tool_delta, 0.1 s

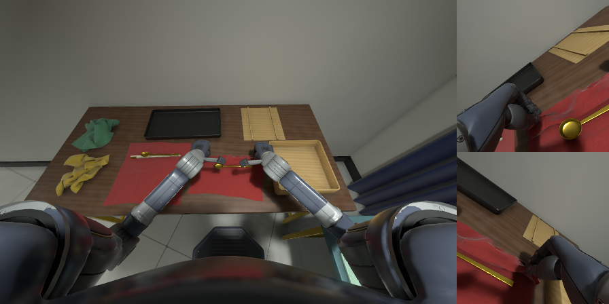R 130 623 375, -6 98 20, 1 -20 98, 0, tips 14 41 126, 22 47 124, 3 49 127, -12 47 122, -28 48 109. L -99 623 385, 6 98 20, 0 20 -98, 0, tips 14 -39 126, 22 -49 125, 4 -49 126, -13 -47 121, -27 -49 109. Base. Head 0 57. Camera 674, 0 84 54, 100 0 0

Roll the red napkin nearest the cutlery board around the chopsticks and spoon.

R500500500t502516495i499495498m501495497r500500500l500500500 L500500500t502485495i498508497m500504498r501500500l500500500 B500500500
